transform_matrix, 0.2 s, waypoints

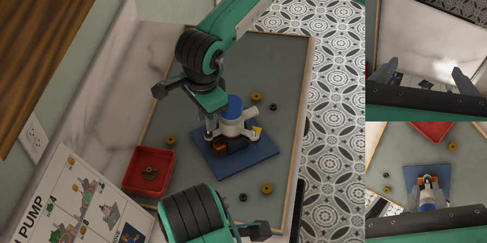R 601 -183 149, 0 0 -100, 62 -78 0, 26. L 573 184 210, 0 0 -100, 0 100 0, 110. Base. Camera 495 464 980, 15 -61 -78, -99 -11 -10
right matrix: 0.782 0.624 -0.004 0.601 0.624 -0.782 0.001 -0.183 -0.002 -0.003 -1.000 0.149; gripper: 0.026
left matrix: -1.000 0.000 -0.002 0.573 0.000 1.000 0.001 0.184 0.002 0.001 -1.000 0.210; gripper: 0.110
base: 0.000 0.000 0.000

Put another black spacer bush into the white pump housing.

right matrix: 0.771 0.637 -0.006 0.597 0.637 -0.771 0.001 -0.154 -0.004 -0.004 -1.000 0.146
left matrix: -1.000 0.000 -0.001 0.573 0.000 1.000 0.001 0.184 0.001 0.001 -1.000 0.210
